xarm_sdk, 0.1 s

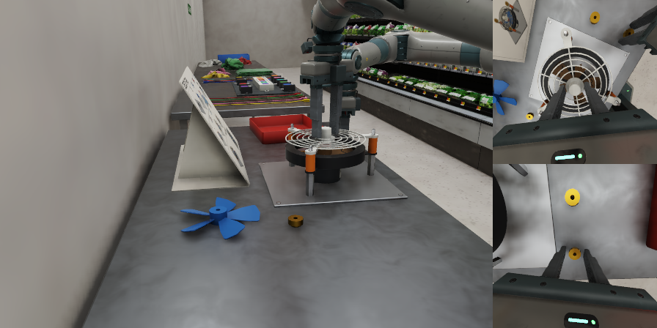R 543 -233 835, 0 0 -100, 19 -98 0, 45. L 570 -10 948, 0 0 -100, -63 -78 0, 48. Camera 469 959 1189, 29 -90 -32, -96 -29 -3
right.set_servo_cartesian([542.7, -233.1, 835.2, -179.9, -0.2, 11.1])
right.set_gripper_position(299)
left.set_servo_cartesian([570.0, -9.9, 948.5, -179.9, 0.0, -38.7])
left.set_gripper_position(319)

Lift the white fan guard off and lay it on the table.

right.set_servo_cartesian([542.4, -233.6, 859.4, -179.9, -0.1, 9.6])
left.set_servo_cartesian([570.3, -9.1, 947.5, -179.9, 0.0, -38.7])
